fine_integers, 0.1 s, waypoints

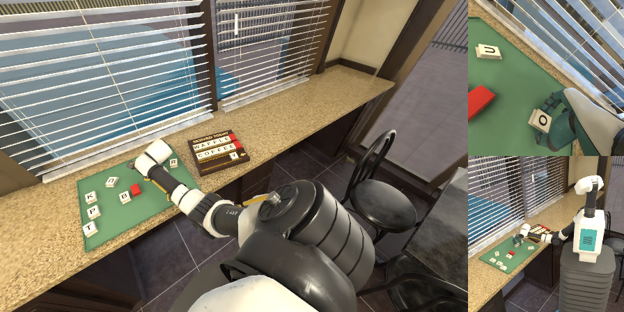R 620 -325 28, 0 0 -100, 94 -35 0, 43, tips 14 18 124, 24 75 125, 6 76 126, -10 41 66, -21 39 60. Base. Head -56 46. Camera 38 -71 676, 39 -58 -72, -83 -56 0
61950,-32550,2798,-25812,-17865,40,4279,1450,1789,12413,2367,7542,12546,633,7593,12571,-998,4057,6642,-2143,3885,5970,0,0,0,-9776,8004

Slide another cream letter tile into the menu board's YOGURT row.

61991,-32508,2457,-25810,-17919,23,4295,1457,1777,12414,2368,7539,12544,630,7598,12567,-1001,4070,6650,-2099,3910,5979,28,-51,3,-9751,7997
